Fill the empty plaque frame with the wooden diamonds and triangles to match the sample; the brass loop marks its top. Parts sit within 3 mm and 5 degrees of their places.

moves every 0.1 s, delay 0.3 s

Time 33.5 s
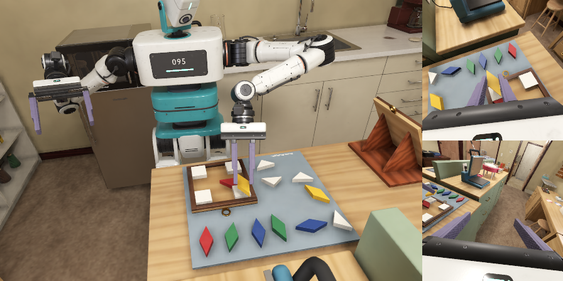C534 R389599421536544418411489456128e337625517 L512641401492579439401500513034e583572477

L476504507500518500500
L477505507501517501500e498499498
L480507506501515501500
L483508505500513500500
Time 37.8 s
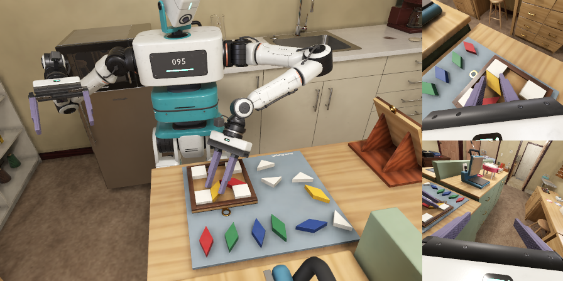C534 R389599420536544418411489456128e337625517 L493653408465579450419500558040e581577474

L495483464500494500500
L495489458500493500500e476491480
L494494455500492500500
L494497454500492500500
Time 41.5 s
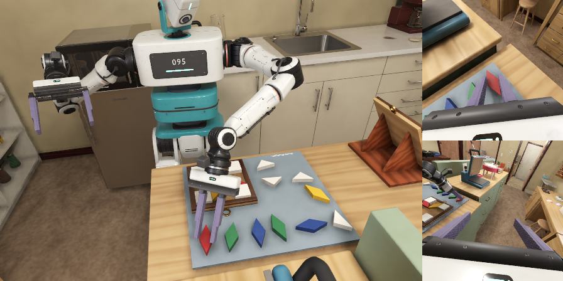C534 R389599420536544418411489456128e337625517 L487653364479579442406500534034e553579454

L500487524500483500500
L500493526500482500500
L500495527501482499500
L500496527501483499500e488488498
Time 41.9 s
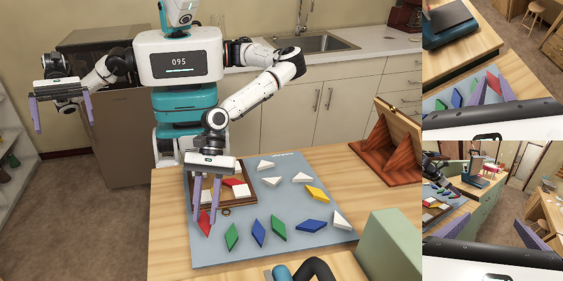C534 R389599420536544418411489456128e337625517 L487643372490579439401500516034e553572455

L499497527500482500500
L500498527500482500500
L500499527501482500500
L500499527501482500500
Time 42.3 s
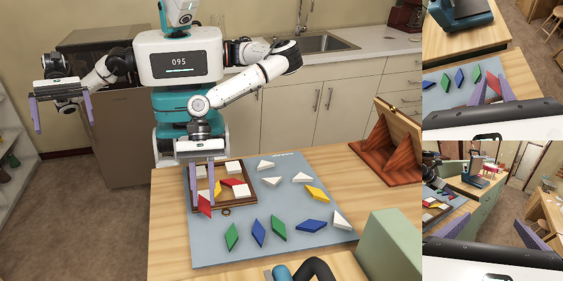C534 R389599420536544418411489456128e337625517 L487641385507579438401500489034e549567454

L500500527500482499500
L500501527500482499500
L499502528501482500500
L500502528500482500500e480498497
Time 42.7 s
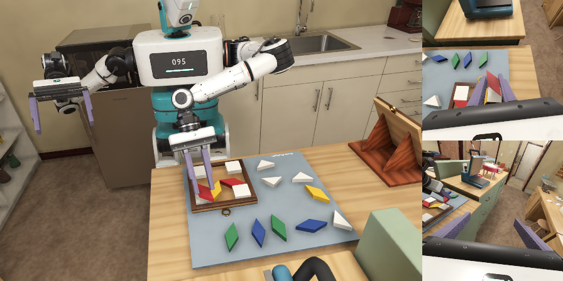C534 R389599420536544418411489456128e337625517 L487641397523579443408500462034e541566452

L500503527500482500500
L499504527501482500500
L499506527501483500500
L500508524500485500500e483500499
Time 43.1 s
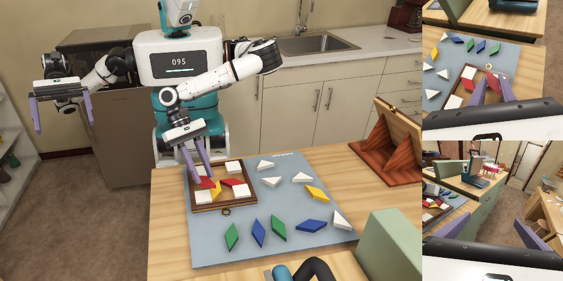C534 R389599421536544418411489456128e337625517 L487642409538579451422499438034e532566451

L500509520500487500500e483496500
L500510513501491500500e488499500
L500512507501496500500
L500509502
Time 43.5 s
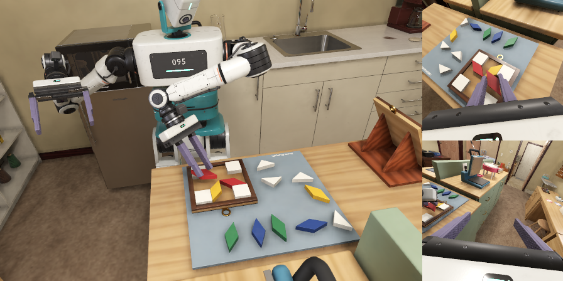C534 R389599421536544418411489456128e337625517 L487646421549579463440500420034e525567450

hold
L500501500
hold
L500500500
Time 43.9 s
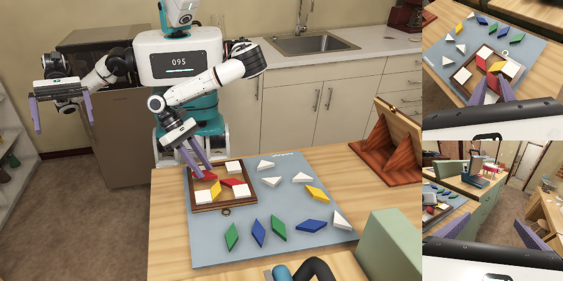C534 R389599421536544418411489456128e337625517 L487649422550579464441500419034e523568450

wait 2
L500503500501499502500
L500506499502498504500
L501507499
L501506500
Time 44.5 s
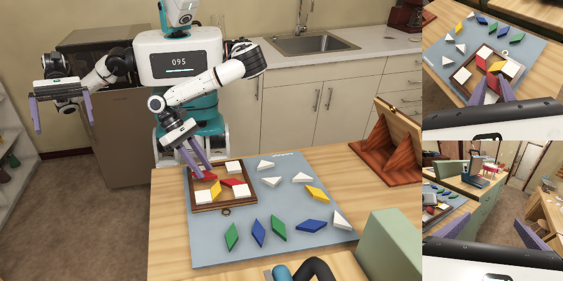C534 R389599421536544418411489456128e337625517 L487650422549580466442500418034e524568450

R500500500 L501504502
L502503503
L503502502
L502501501
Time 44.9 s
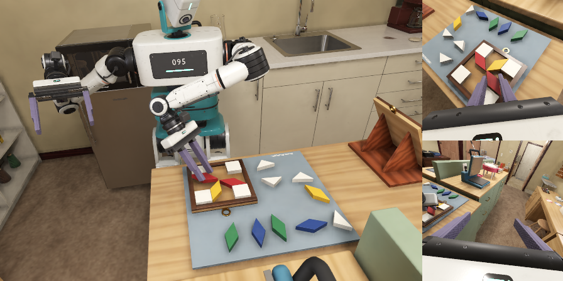C534 R389599420536544418411489456128e337625517 L487652422548581466443500418034e525570450

L501503501
L500506500
L500506500
L500504500
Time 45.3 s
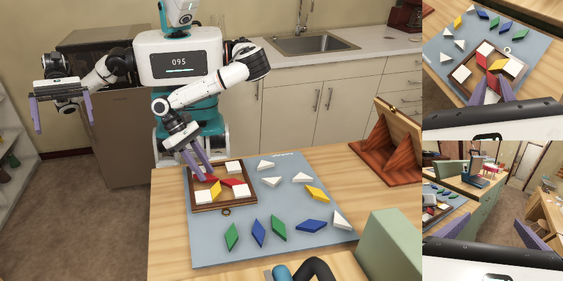C534 R389599420536544418411489456128e337625517 L488653422548581466443500418034e526570450

hold
hold
L501501500501499500515
L501501500501499500506
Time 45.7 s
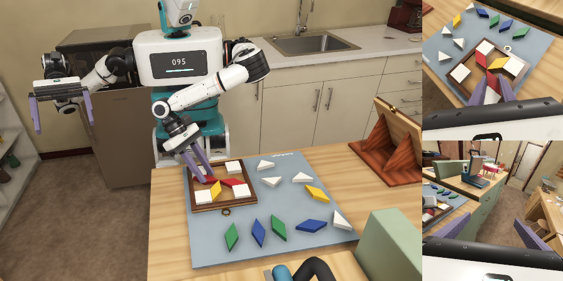C534 R389599421536544418411489456128e337625517 L488654422548581466443500418034e525571449

L500501500500500500500
hold
hold
hold
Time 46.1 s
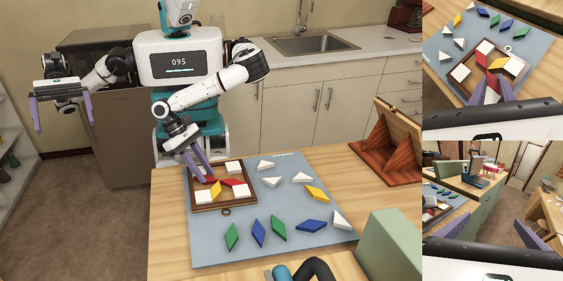C534 R389599420536544418411489456128e337625517 L488655422548581467443500418049e525571449

hold
hold
L501491499
L504483498500500500508
L516481491500498500500
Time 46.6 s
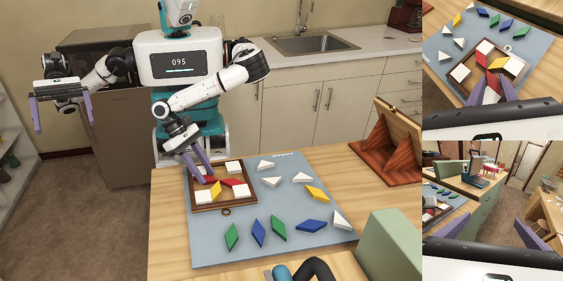C534 R389599420536544418411489456128e337625517 L488654422548581467443500418040e525571449

L529483483499496499500
L538486477499495499500
L542490474500495498500
L543493473499495498500
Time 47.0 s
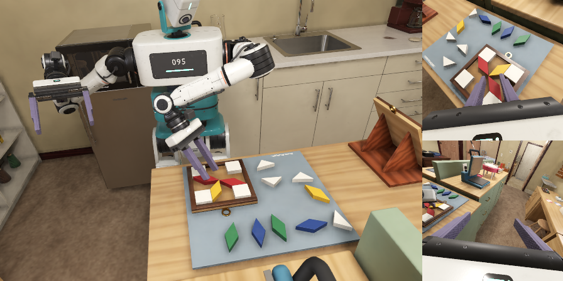C534 R389599420536544418411489456128e337625517 L497646417550581468446500416045e532567451

L544495473499494498500
L544496473499494498500
L544498473499495499500
L544499473499495499500
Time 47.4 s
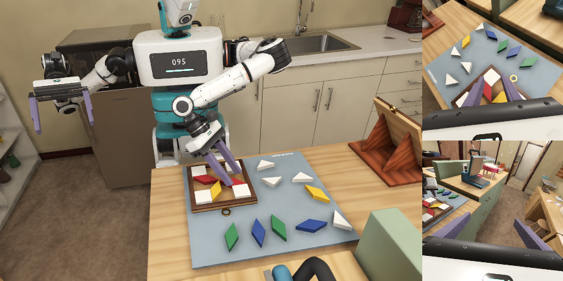C534 R389599420536544418411489456128e337625517 L514644406554580472453500412048e543566453

L544500473499494498500
L543501473499494498500e507503502
L543502474498495498500
L543503474498495498500
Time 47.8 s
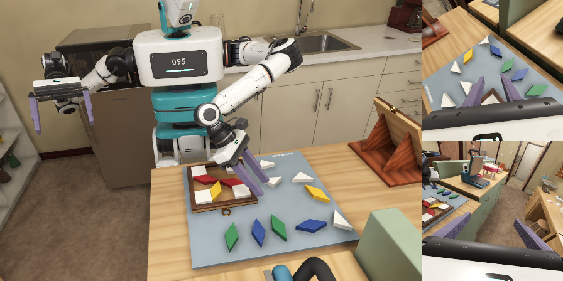C534 R389599420536544418411489456128e337625517 L536643392558578477462501407048e551568455

L542506474499495498500
L537508476499496498500
L529510481499497499500
L518511488
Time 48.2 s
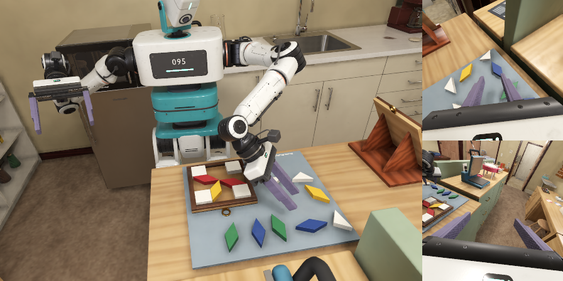C534 R389599420536544418411489456128e337625517 L556645381562576481470501405048e552571455

L508511494499499499500
L502508498
L499503499
L499501500
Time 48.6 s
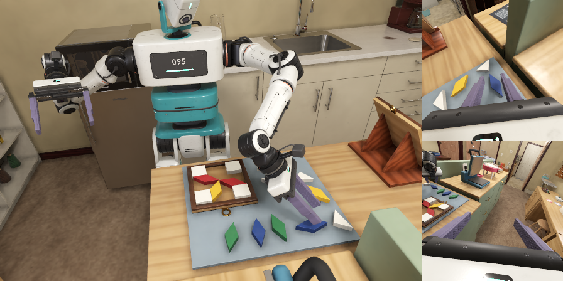C534 R389599420536544418411489456128e337625517 L563650376563575483473500404048e550577453

hold
hold
hold
L499506499
L498513499
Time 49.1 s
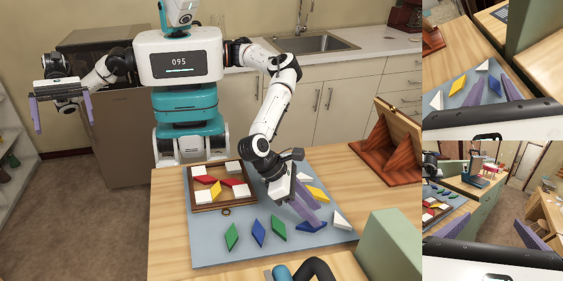C534 R389599420536544418411489456128e337625517 L563650376563575482473500404048e550577453

L498514499
L499510499
L500507500
L500505500
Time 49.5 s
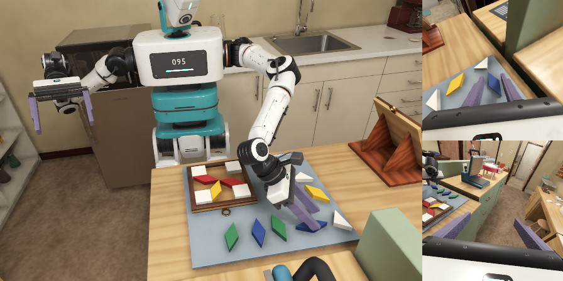C534 R389599420536544418411489456128e337625517 L562655376563575482473500404048e549580452

hold
hold
L500499500500500501482
hold
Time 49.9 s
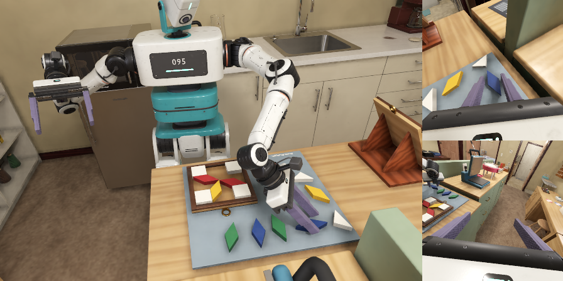C534 R389599420536544418411489456128e337625517 L562657376563575482473500404048e548581452

hold
hold
hold
hold
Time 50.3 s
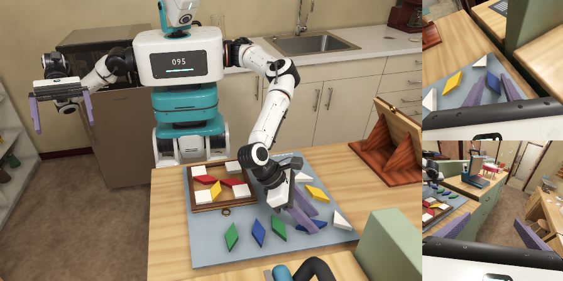C534 R389599420536544418411489456128e337625517 L562657376563576482473500404042e549581452

hold
L500500500500500500494
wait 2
L500491500
L499482500500501500500
L494475503500504500500
L487473506500509500500
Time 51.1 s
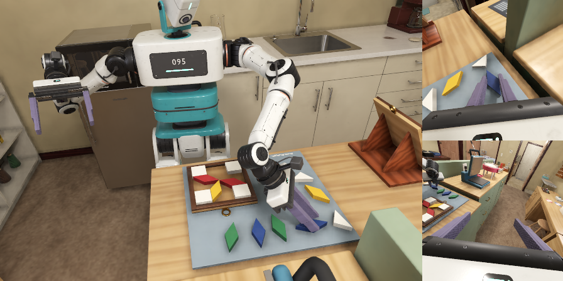C534 R389599420536544418411489456128e337625517 L562655376563576482473500404034e549580452

L480478509500513500500
L475486511501516500500
L473492511501518500500e513483510
L473495511500518500500
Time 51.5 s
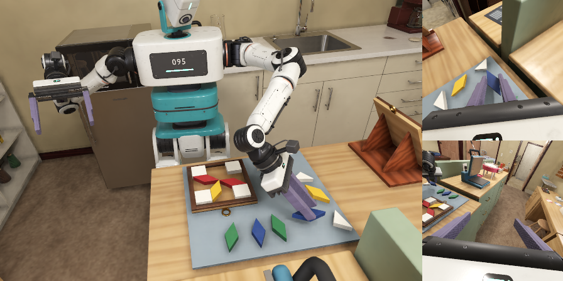C534 R389599420536544418411489456128e337625517 L555644379559575472457499410034e555572456

L473497513500518500500
L473498512501518500500
L473498512501518500500
L472498512500518501500
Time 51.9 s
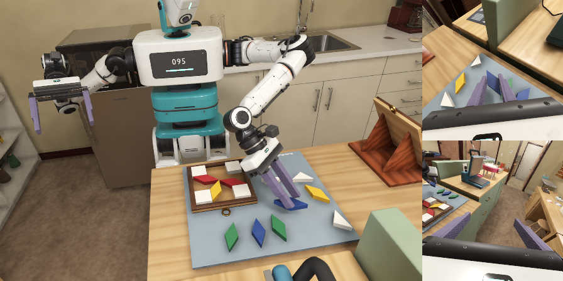C534 R389599420536544418411489456128e337625518 L543642384549575456433500425034e561565461

L472499512500518501500
L472500512501518500500
L472501512501518500500e506495506
L473501512500518500500e505495506
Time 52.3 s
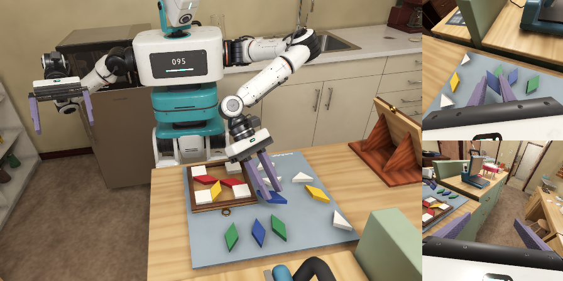C534 R389599420536544418411489456128e337625518 L532641389536575445417499444034e566563464

L472503512500518500500
L472503512500518501500
L472504513501519501500
L472506513501518500500
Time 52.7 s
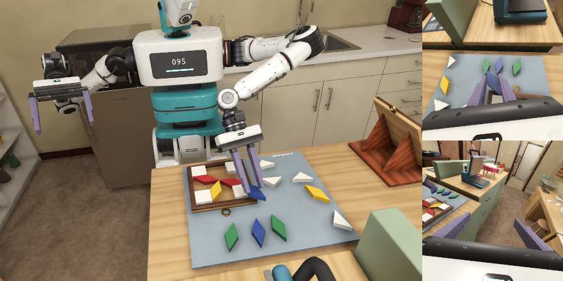C534 R389599421536544418411489456128e337625517 L519641395520575438405500469034e568562466

L475508511500516500500e502502501
L479509509500514500500e503502501
L487510506500509501500e500504499
L494511503500504501500e500506498
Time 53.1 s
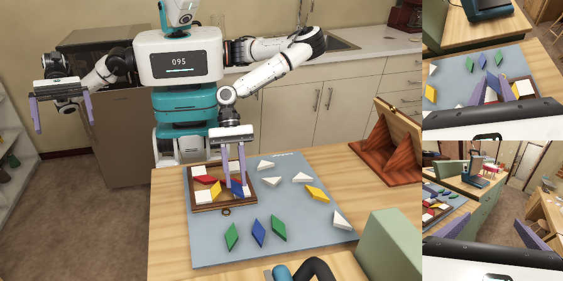C534 R389599420536544418411489456128e337625517 L506645401501576435400500499034e570563468

L498508501
L500504500
hold
hold
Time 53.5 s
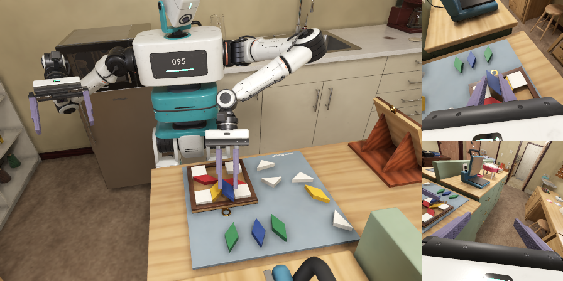C534 R389599420536544418411489456128e337625517 L503648402496576435400500505034e570565467

hold
L500503501
L500505501
L499506501
L500506501500499500500
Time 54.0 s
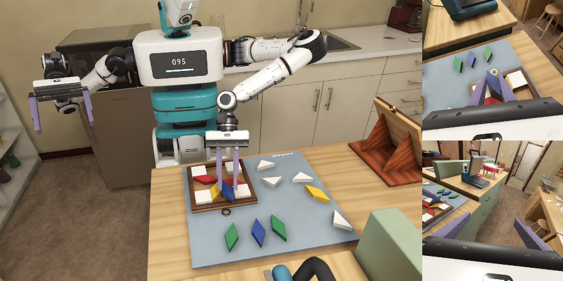C534 R389599420536544418411489456128e337625517 L504649402497576435400499505034e571566467

L501504504500495500500
L501502507500491500500
L500501509500489499500
L500500510500489499500
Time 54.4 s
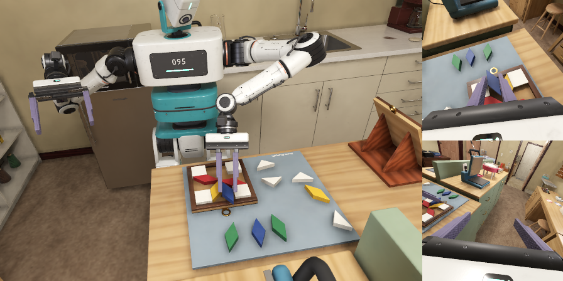C534 R389599420536544418411489456128e337625517 L504651403499576435400499501034e570567466

L499500510500491500500e487498492
L499500509500495500500
L500500506500498500500
L500501504
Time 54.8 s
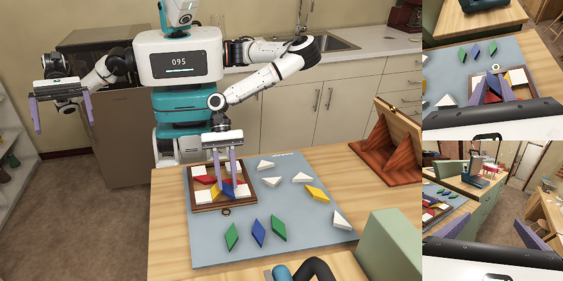C534 R389599420535544418411489456128e337625517 L503652408510576435401500485034e564568462

L500503503
L500504501
L500504500
hold
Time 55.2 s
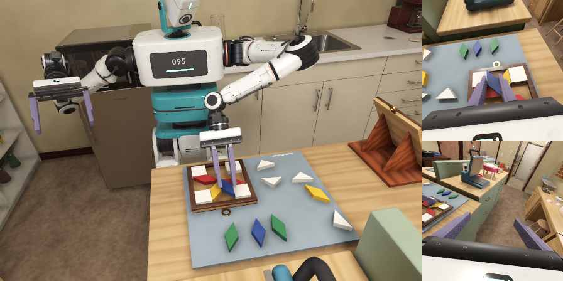C534 R389599420536544418411489456128e337625517 L503652409510576435401500484034e563568461

L500501500
hold
hold
hold
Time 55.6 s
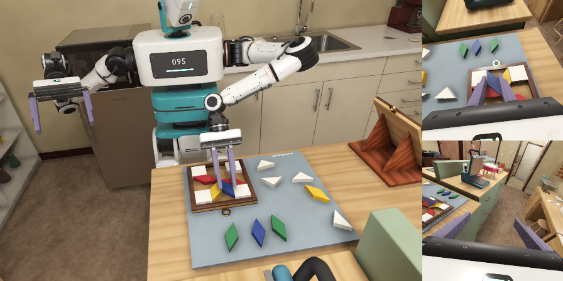C534 R389599420536544418411489456128e337625517 L503653409510576435401500484034e563568461

L500500500500500500514
L500500500500500500506
hold
hold
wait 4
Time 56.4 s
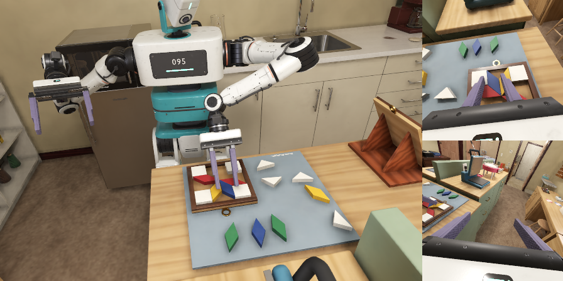C534 R389599420536544418411489456128e337625517 L503653409510576435401500484042e563569461

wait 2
L501492500
L506485500501500500508
L518483499501499500500
L531484497501498500500e526489523
L541488497502498500500e531492529
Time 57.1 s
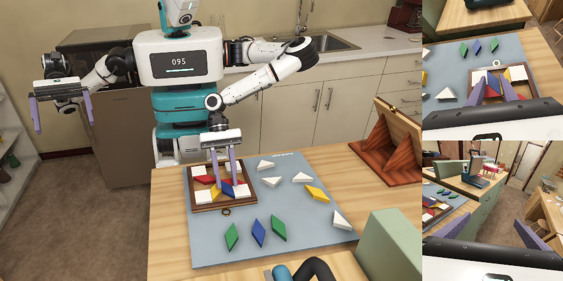C534 R389599420536544418411489456128e337625517 L505650409510576436401500484040e565567463

L545491497502498500500e533498532
L546494496502497501500e531502533
L546497496502497501500e528507533
L547498496502497500500e528516533
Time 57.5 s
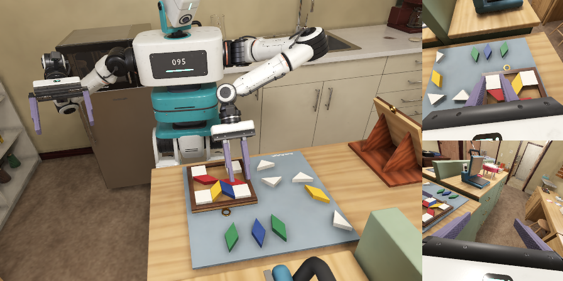C534 R389599420536544418411489456128e337625518 L519645408512577438402500482040e578564475

L547499497502497500500
L548501497502497500500
L547502496
L546504496501498500500
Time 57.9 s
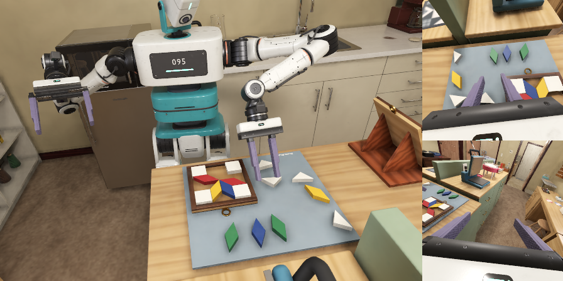C534 R389599420536544418411489456128e337625518 L542643406513580441403499477048e591569490

L545506497502497500500
L540509497502497500500
L532511498501498500500
L519511499
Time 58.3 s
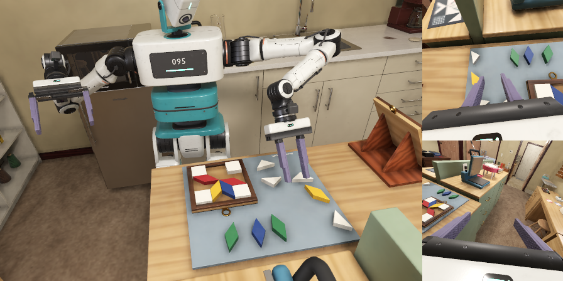C534 R390599421536544418411489456128e337625518 L563645404515581444404500474048e597575501

L508510499
L503507500
L500503500
hold
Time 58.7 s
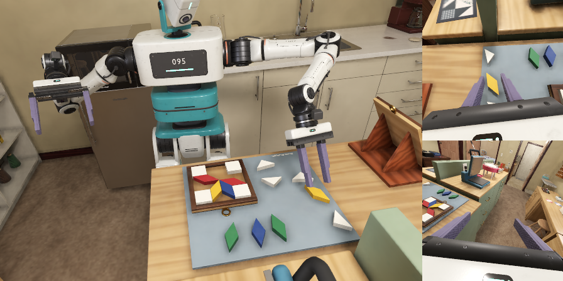C534 R390599421536544418411489456128e337625518 L572649404516582445404500472048e598577504

hold
L500501500
hold
L500500500
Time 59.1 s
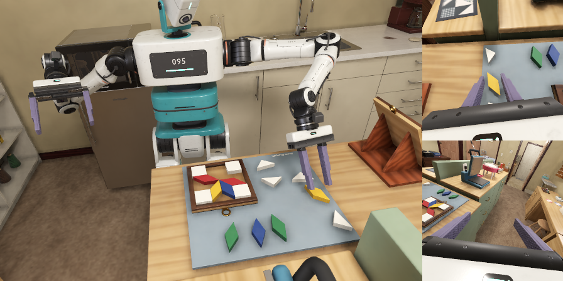C534 R389599420536544418411489456128e337625518 L573651404516582445404500472048e598578504

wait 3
L500506500
L501513501
L502514501
L501510500
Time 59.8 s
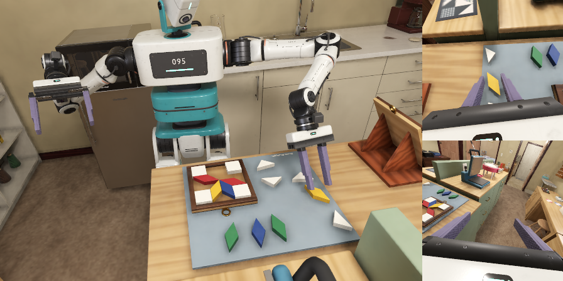C534 R389599420536544418411489456128e337625518 L573651403516582444404500472048e598578504

L500507500
L500504500
L500502500
hold
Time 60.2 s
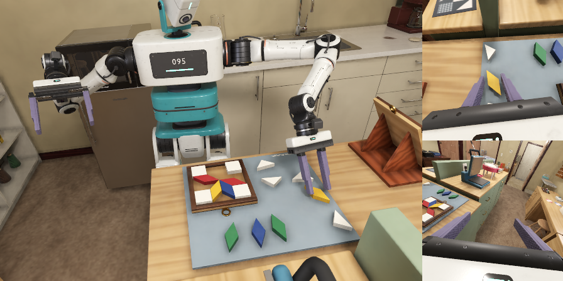C534 R389599420536544418411489456128e337625518 L573656404516582445404500472048e598579503

hold
L500500500500500500482
hold
hold
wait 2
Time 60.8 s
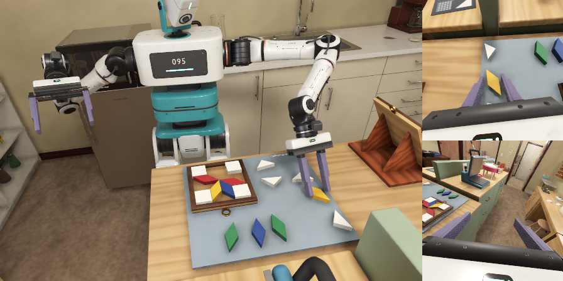C534 R389599420536544418411489456128e337625518 L573657404516582445404500472048e598579503

hold
hold
L500500500500500500494
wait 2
L500491500
L499481500
L491474503501503500500
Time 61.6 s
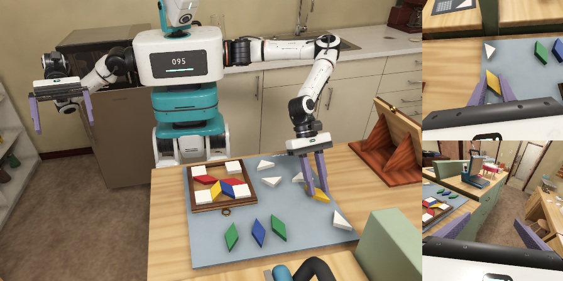C534 R389599420536544418411489456128e337625518 L573657404516582445404500472034e598579503

L480472507501507500500
L468478510500511500500
L458486513500514500500
L454492515500516500500
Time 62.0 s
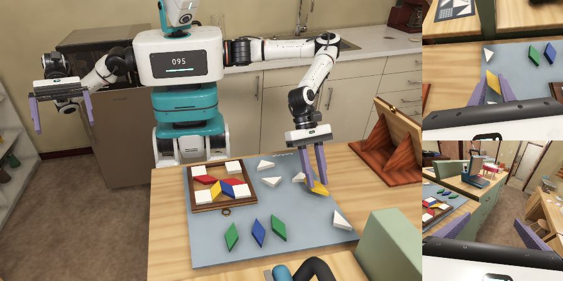C534 R389599420536544418411489456128e337625518 L567645406512582444402500479034e599578506

L453494515500517501500
L453497515500516501500e498496495
L453498516500516500500e497492492
L453499516500517500500
